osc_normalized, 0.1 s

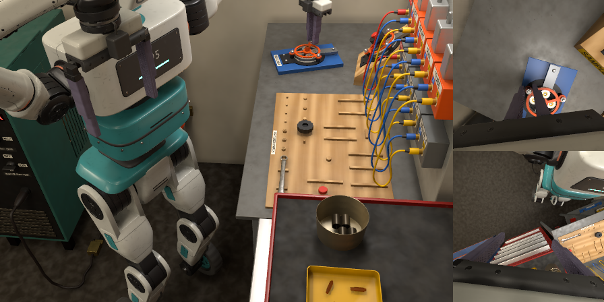R 330 -230 450, 0 0 -100, 0 100 0, 128. L 120 790 58, -1 0 -100, 94 -34 -1, 22. Base. Camera 944 -630 954, -51 55 -66, 77 63 -7

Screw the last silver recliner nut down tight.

[0.000, 0.000, 0.000, 0.000, 0.000, 0.000, -1.00, 0.000, 0.000, 0.000, 0.001, 0.000, 0.028, 0.58, 0.000, 0.000, 0.000]
